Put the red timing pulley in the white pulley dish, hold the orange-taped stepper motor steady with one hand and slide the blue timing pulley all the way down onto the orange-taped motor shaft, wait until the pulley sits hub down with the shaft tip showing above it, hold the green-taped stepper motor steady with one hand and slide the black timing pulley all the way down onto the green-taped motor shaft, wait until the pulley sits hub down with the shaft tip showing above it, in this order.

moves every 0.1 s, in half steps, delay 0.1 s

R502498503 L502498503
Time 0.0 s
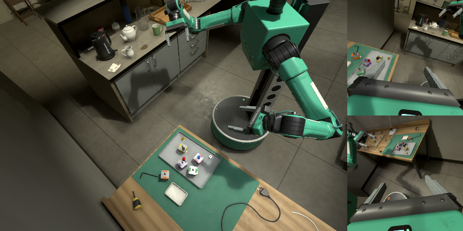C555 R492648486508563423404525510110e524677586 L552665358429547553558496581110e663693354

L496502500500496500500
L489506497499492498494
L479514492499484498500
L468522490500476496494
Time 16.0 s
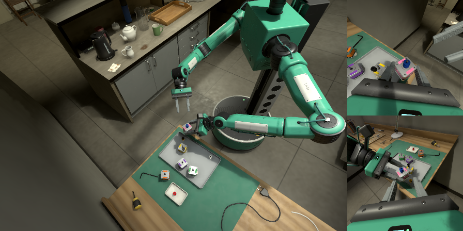C555 R493693390505556417400500493046e532685516 L496709375421557521525500597054e623646331

L478506570498510501500
R504496502 L485506552499508503500
L491504534501506502500
L497500518
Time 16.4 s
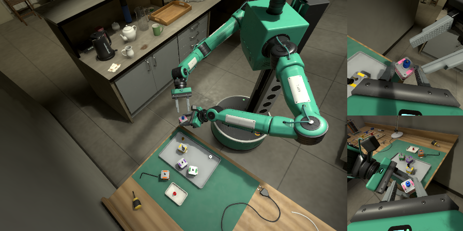C555 R493693390505556417400500493046e532685516 L492711389422557526532500595054e612650331

hold
hold
hold
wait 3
R498506497500500500492
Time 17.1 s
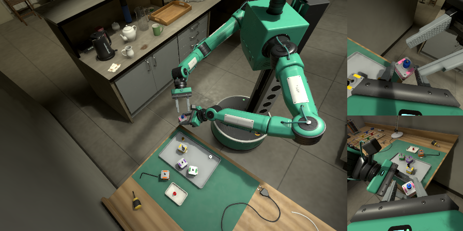C555 R493693390505556417400500493046e532685516 L491711390422557527533500594054e611651331

R495514492500500500485
R495522489
R496526490
R498526497500500500500
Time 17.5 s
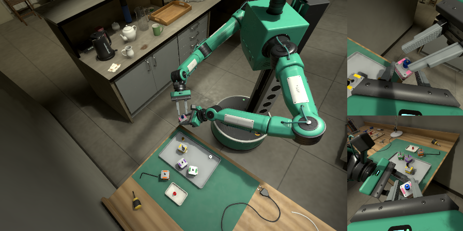C555 R492697387506556417400500493031e533685514 L491711390422557527533500594054e611651331

R501518502
R502508503
hold
hold
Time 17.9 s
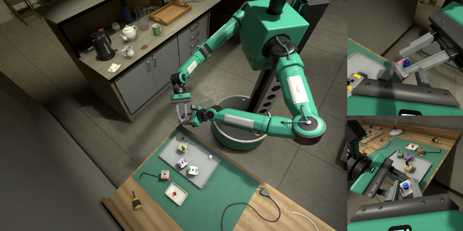C555 R491701387506556417400500493031e534686513 L491711390422557527533500594054e611651331

R503498501500500500469
hold
hold
hold
hold
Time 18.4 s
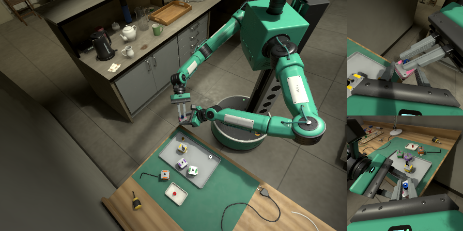C555 R491701387506556417400500493015e534686512 L491711390422557527533500594054e611651331

hold
R502488503
R502478503
R502470503
R502464503
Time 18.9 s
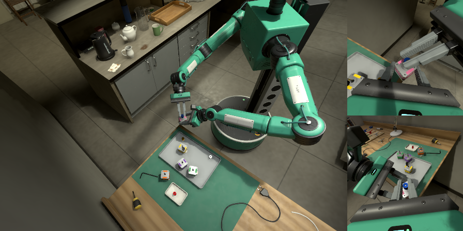C555 R491698387506556417400500493015e533685513 L491711390422557527533500594054e611651331

R502464503e487472501
R502470503e485472502
R502482503e493482500
Le499512503
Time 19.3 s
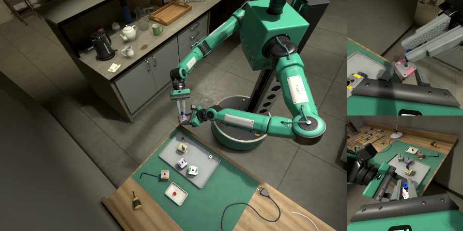C555 R491692387506556417400500493015e531681514 L491711390422557527533500594054e611651331

L502498503
L504500502e501516502
Le501516502
Le506520501
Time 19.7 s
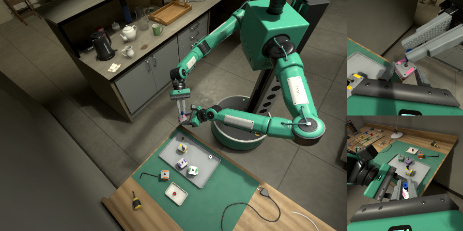C555 R491692387506556417400500493015e530680514 L491711390422557527533500595054e611653331

hold
L504498502e504518502
L502496503500500500500e504522502
Le504522502
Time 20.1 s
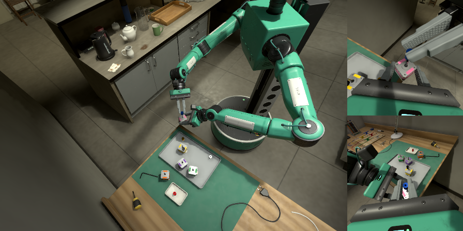C555 R491692387506556417400500493015e530680514 L491711390423557527533500594054e613656332

L503496501e502520503
Le505524504
Le503526505
Le503526505
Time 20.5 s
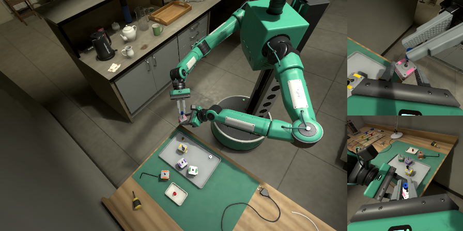C555 R491692387506556417400500493015e530680514 L491711390423557527533500594054e614661332

L502496503e506532506
Le507536507
Le508538509
Le507544512
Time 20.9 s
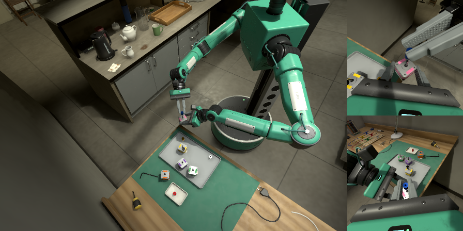C555 R491692387506556417400500493015e530680514 L491711390423557527533500594054e616667333

L504498502e509548514
Le508552516
L504496502500500500500e507556519
Le506564525
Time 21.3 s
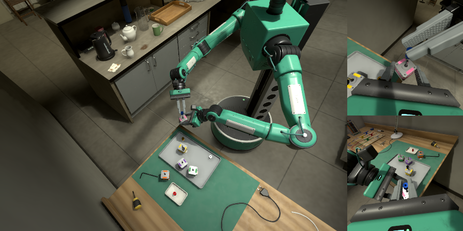C555 R491692387506556417400500493015e530680514 L491711390423557527533500594054e618676336

Le505568530
Le503572536
L502498503e502576541
Le498576546
